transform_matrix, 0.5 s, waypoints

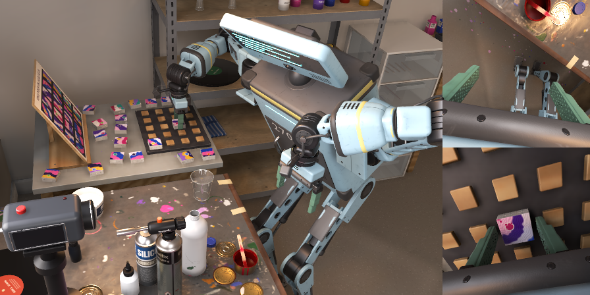R 235 -498 32, 0 -1 -100, -35 -94 1, 60. L 324 218 212, 0 -2 -100, 0 -100 2, 110. Base. Camera 1082 816 1026, -52 -63 -58, -80 60 5
right matrix: 0.936 -0.352 0.002 0.235 -0.352 -0.936 -0.009 -0.498 0.005 0.008 -1.000 0.032; gripper: 0.060
left matrix: 1.000 0.000 -0.001 0.324 0.000 -1.000 -0.016 0.218 -0.001 0.016 -1.000 0.212; gripper: 0.110
base: 0.000 0.000 0.000

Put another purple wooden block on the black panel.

right matrix: 0.955 -0.298 0.002 0.240 -0.298 -0.955 -0.009 -0.505 0.005 0.008 -1.000 0.050
